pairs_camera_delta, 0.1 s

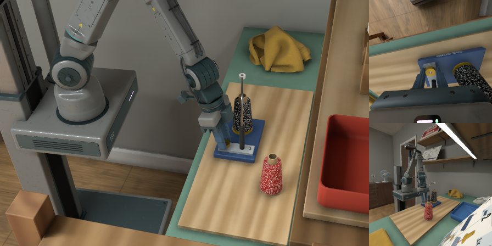R 110 50 1522, 29 79 54, 39 -62 68, 25. Camera 1945, -7 -75 -65

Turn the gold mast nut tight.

position x=+1 y=-2 z=+0 rotation rx=+1.5 ry=+15.1 rz=+12.4 grip=-6
